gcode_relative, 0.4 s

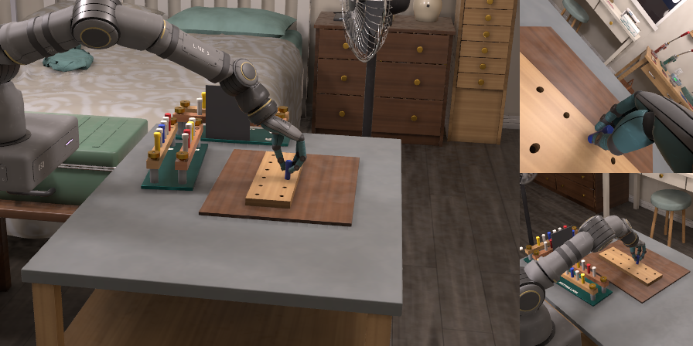R 651 127 53, 0 0 -100, 100 0 0, 3, tips 13 32 104, 18 47 105, 3 49 105. Base. Camera 834 -1588 662, -13 93 -34, 99 15 2

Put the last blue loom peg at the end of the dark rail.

G91 G1 X-11.9 Y8.3 Z60.8 A0.0 B0.0 C0.4 S0.0
M100 (thumb) -0.4 -1.8 0.5
